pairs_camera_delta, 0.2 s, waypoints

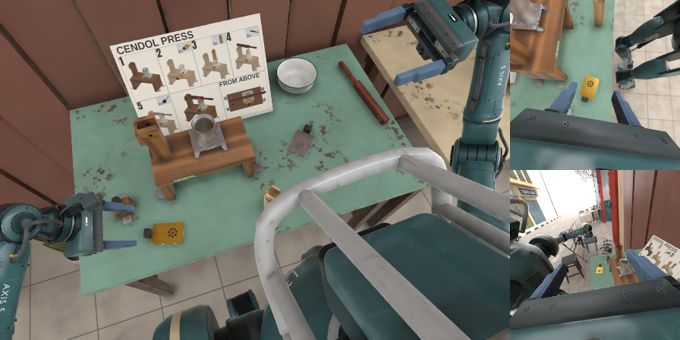R 216 -197 511, -94 33 0, -30 -87 39, 110. L -274 121 666, 53 18 83, 18 93 -32, 65. Base. Camera 848, 0 -45 -89

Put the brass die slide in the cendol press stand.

R: position x=+0 y=+0 z=+0 | L: position x=-23 y=+21 z=+86 rotation rx=-6.7 ry=-10.6 rz=+9.6 grip=-10 | base forward=-1 left=+0 turn_left=+0.0
